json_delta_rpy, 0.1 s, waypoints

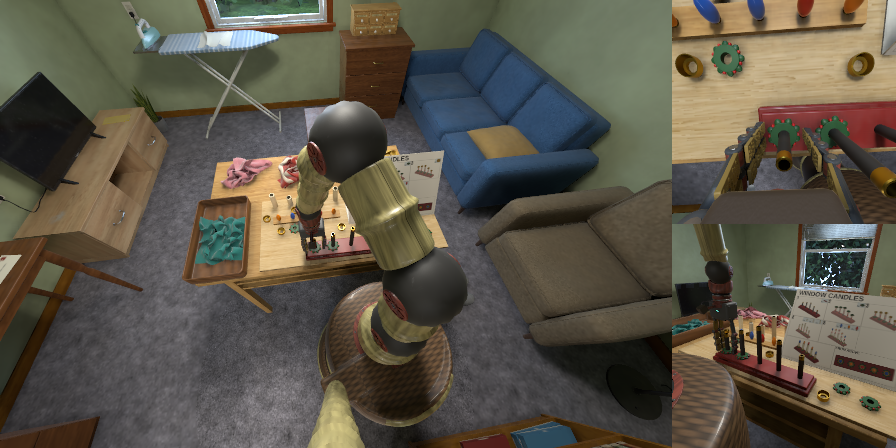R 445 53 65, 0 1 -100, -34 -94 0, 60. Camera 37 161 925, 46 -24 -85, -45 -89 0

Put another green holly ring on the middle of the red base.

{"arm": {"position": {"x": 0.0, "y": 0.2, "z": 1.1}, "rotation": {"roll": -0.2, "pitch": -0.3, "yaw": 0.1}, "grip": 0.47}}
